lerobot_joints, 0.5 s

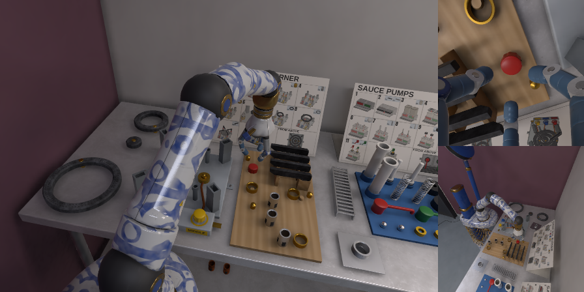R joints 16 41 -6 71 4 69 -58, 585 -190 99, -2 0 -100, 81 59 -2, 45, tips 0 -31 146, 27 15 147, -27 15 146. Torso joints 449. Base. Camera -159 -168 701, 77 11 -62, 18 -98 6
{"j1.pos": 16.0, "j2.pos": 41.3, "j3.pos": -6.3, "j4.pos": 70.9, "j5.pos": 3.9, "j6.pos": 69.0, "j7.pos": -58.5, "grip.pos": 32, "thumb_x.pos": 0.0, "thumb_y.pos": -30.5, "thumb_z.pos": 146.3, "index_x.pos": 26.6, "index_y.pos": 14.9, "index_z.pos": 146.7, "middle_x.pos": -26.5, "middle_y.pos": 15.3, "middle_z.pos": 146.4, "t1.pos": 448.6, "forward.pos": 0.0, "left.pos": 0.0, "turn_left.pos": 0.0}

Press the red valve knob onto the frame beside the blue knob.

{"j1.pos": 16.1, "j2.pos": 43.0, "j3.pos": -6.3, "j4.pos": 72.3, "j5.pos": 4.2, "j6.pos": 64.8, "j7.pos": -58.0, "grip.pos": 32, "thumb_x.pos": 0.0, "thumb_y.pos": -30.8, "thumb_z.pos": 146.4, "index_x.pos": 26.8, "index_y.pos": 15.0, "index_z.pos": 146.8, "middle_x.pos": -26.5, "middle_y.pos": 15.1, "middle_z.pos": 146.2, "t1.pos": 448.6, "forward.pos": 0.1, "left.pos": 0.2, "turn_left.pos": 0.0}
